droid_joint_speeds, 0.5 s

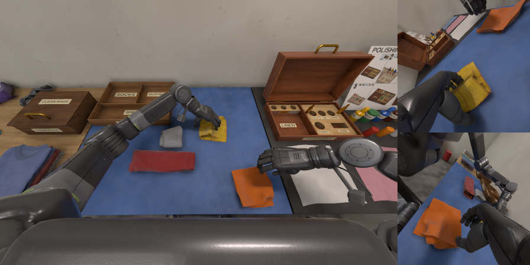R joints 70 100 -93 137 116 -42 -65, 225 -253 82, 2 13 -99, 17 98 13, 34, tips 15 22 124, 21 71 125, 4 71 125, -12 72 121, -27 73 110. L joints 57 16 -61 78 80 -71 -48, 469 -36 14, 2 -2 -100, 10 99 -2, 86, tips 14 0 124, 21 -100 124, 5 -101 123, -12 -94 121, -28 -93 108. Torso joints 296. Base. Head 0 54. Camera 81 -2 554, 55 0 -84, 0 -100 0

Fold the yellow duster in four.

[0.00, 0.00, 0.00, 0.00, 0.00, 0.00, 0.00, 0.64, 0.000, 0.000, 0.000, 0.000, 0.000, 0.000, 0.000, 0.000, 0.000, 0.000, 0.000, 0.000, 0.000, 0.000, 0.000, 0.00, -0.01, 0.00, -0.02, 0.03, -0.02, -0.06, 0.21, 0.000, 0.000, 0.000, 0.001, 0.010, 0.002, -0.002, 0.015, 0.005, 0.000, 0.000, 0.000, 0.000, -0.003, 0.001, 0.000, 0.000, 0.000, 0.000, 0.00, 0.00]
